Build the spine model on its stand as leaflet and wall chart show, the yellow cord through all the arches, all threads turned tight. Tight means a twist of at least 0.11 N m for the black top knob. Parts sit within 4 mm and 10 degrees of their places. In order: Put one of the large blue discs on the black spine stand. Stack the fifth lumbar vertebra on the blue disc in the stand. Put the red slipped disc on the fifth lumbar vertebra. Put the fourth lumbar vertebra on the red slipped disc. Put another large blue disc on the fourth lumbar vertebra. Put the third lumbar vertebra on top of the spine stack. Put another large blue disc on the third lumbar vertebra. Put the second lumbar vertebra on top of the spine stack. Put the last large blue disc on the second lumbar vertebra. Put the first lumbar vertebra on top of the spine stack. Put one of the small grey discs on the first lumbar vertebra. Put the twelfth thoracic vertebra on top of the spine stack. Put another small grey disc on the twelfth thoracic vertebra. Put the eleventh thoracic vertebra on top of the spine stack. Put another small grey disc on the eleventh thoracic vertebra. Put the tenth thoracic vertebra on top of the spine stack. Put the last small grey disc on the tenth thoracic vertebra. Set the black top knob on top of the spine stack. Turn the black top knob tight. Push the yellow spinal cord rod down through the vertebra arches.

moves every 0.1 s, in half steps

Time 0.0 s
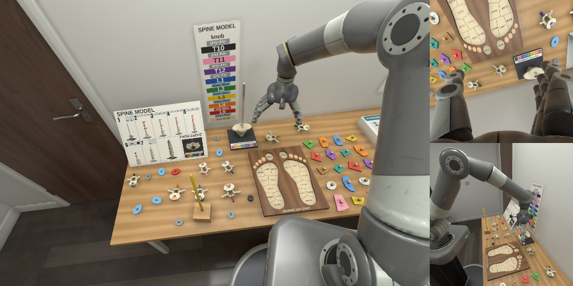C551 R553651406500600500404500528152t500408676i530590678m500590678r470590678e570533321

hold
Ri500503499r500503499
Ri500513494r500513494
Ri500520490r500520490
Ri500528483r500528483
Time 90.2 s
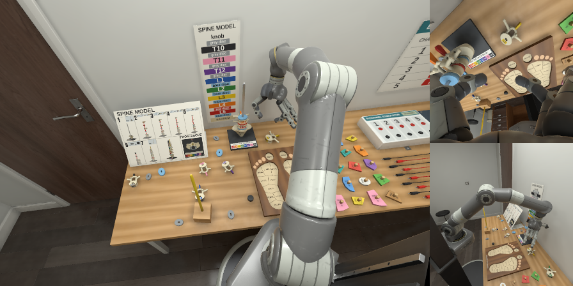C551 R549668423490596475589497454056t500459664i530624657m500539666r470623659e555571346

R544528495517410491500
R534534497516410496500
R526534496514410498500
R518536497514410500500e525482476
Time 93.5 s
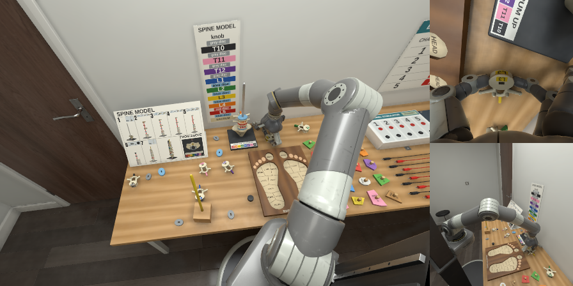C551 R556713427499600502465498594043t500466659i530624657m500532661r470622659e576586348

Rt500497503i500498502m500499500r500501499
Rt500499503i500494505m500495499r500497502
Rt500502502i500493506m500491497r500493505
Ri500492506r500492506
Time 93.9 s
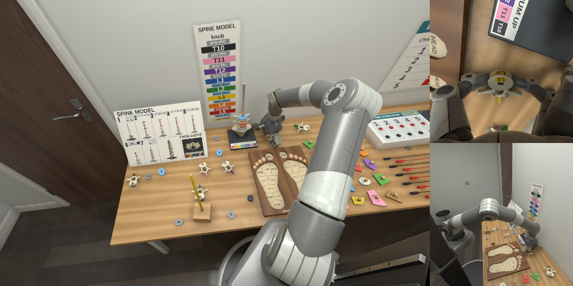C551 R556713427499600502465498594043t500464662i530619661m500531661r470613667e576586348

Rt500508494i500492506m500490495r500495504
R500500498i500492506r500498501
R499488496i500492505r500499501
R501468494500498500500t500506496i500492505r500498501
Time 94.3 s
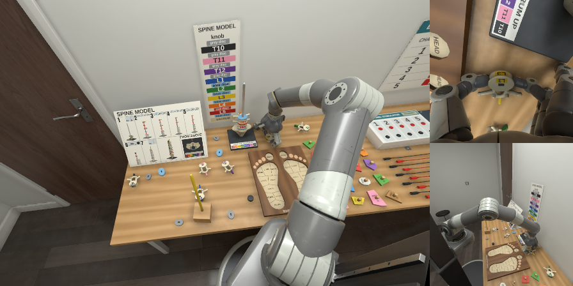C551 R556711427499600502465498594042t500466659i530609668m500531660r470607671e576585347

R507440481500496500500i500492505
R513418464498494500500i500492505e513442452
R517398449498490500500i500492504r500503498e514428435
R517392437498486500500i500492504e508420422
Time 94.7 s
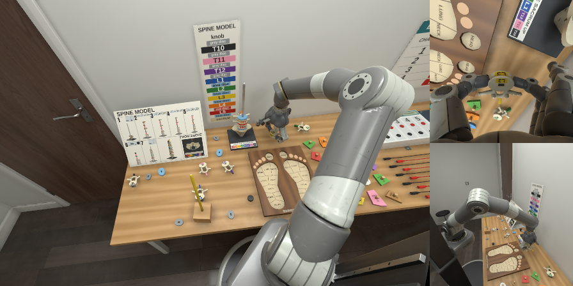C551 R559692418499600502459498591042t500465658i530600674m500531660r470604673e578573337

R508388434498480500500e499420415
R500386435498474500500e491426414
R485382444498466500500e482432422
R471382454498460500500e461438431
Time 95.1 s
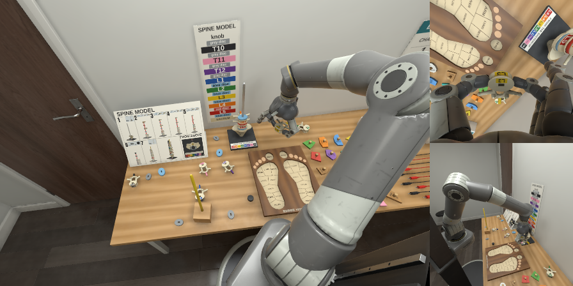C551 R558667405499600503439497580042t500465658i530596676m500531660r470604673e576556318

R455382470498454500500e445446448
R443382484496448501500e438456463
R435384500496446501500e446470478
R433386512498446500500e465486493
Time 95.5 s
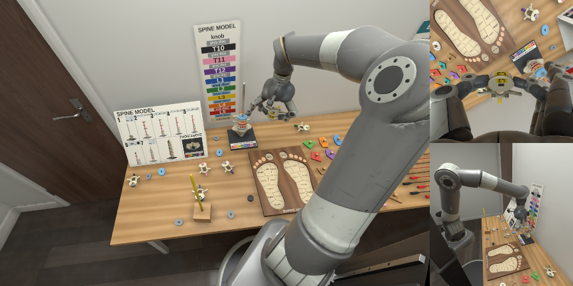C551 R545642402498600502414498551042t500465658i530596676m500531660r470604673e564545308

R437388528498448500500e482500515
R446392543498452500500e490514538
R453402564498456500500e494530564
R461416579498460500500
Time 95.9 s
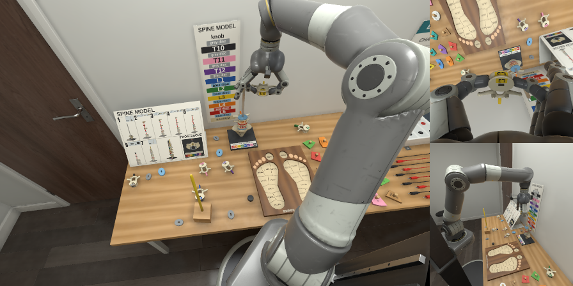C551 R534619413498600501402498517042t500466658i530596676m500531660r470604673e561548314

R466432580498466500500
R465446576500470500500
R460456569500474498500
R452468560500480498500
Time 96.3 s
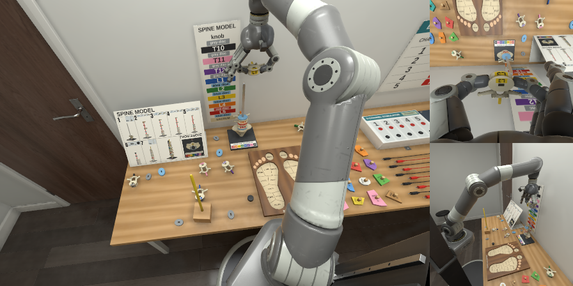C551 R528608427498600499400498497042t500465658i530596676m500531660r470604673e553558333

R450480546502488500500
R461490524502494500500
R477496510
hold
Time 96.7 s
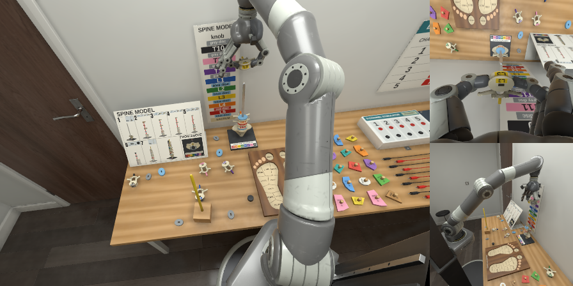C551 R520605433498600499400498491042t500465658i530596676m500531660r470604673e544565342

R496500503
hold
hold
hold
hold
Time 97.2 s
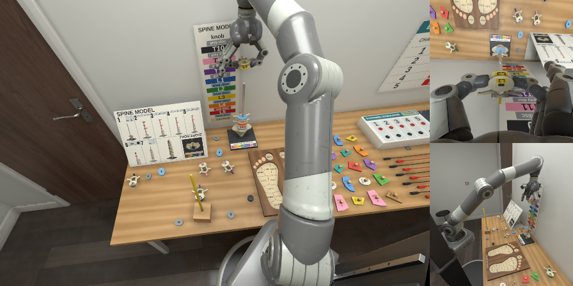C551 R519605433498600500400498491042t500465658i530596676m500531660r470604673e544565342

R501512496500498502500
R501528494503498504500
R503544491503498506500
R500552490503498506500e550488480
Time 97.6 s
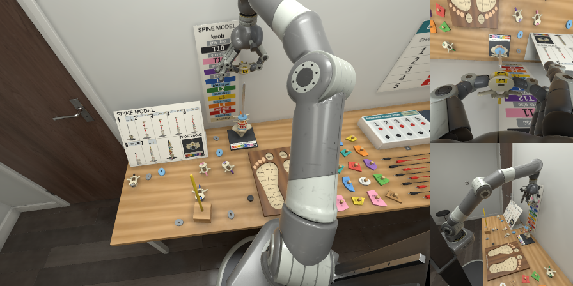C551 R519610432497600501401497490042t500466658i530596676m500531660r470604673e549563339

R499550492503498506500e542494485
R499542496
R500528498
R500516500
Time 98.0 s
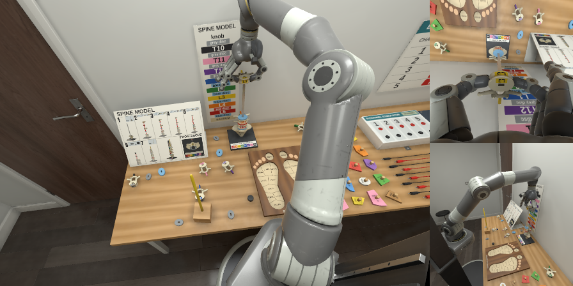C551 R519621431494600502401494489042t500466658i530596676m500531660r470604673e555562337

hold
R500502500
hold
hold
R500510500
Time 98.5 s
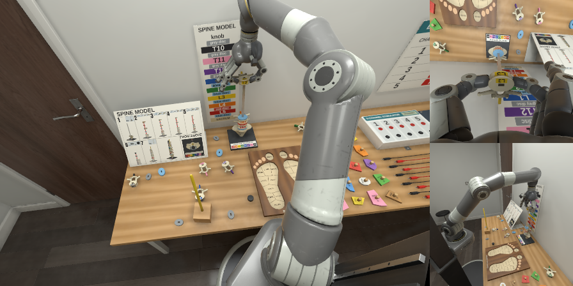C551 R519622431494600502401494489042t500466658i530596676m500531660r470604673e555562337

R500520500502500500500
R502526500506500501500
R502528500514502502500
R502534498527502502500
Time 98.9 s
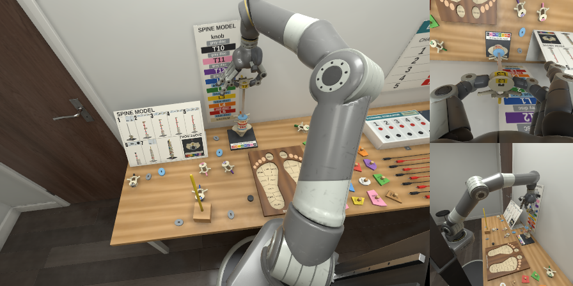C551 R519627432493600507401494490042t500465658i530596676m500531660r470604673e559560334

R500540498535502503500e547466438
R500540500539502504500e551472436
R500540500541502506500e543472435
R500540498541502506500
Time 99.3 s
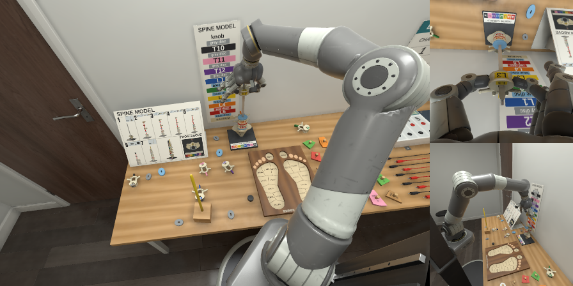C551 R519636432492594534401495490042t500466658i530596676m500531660r470604673e568554321

R500540498539502506500
R500536498531502505500
R500532498521500503500
R500540498510500502500
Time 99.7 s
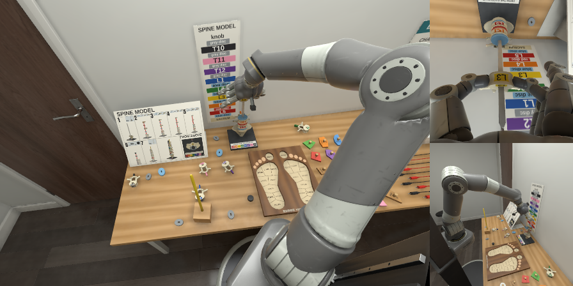C551 R519644432490583554401494490042t500466658i530596676m500531660r470604673e567549313

R500556500
R500572500
R500580500e489516534
R500574498e489514532
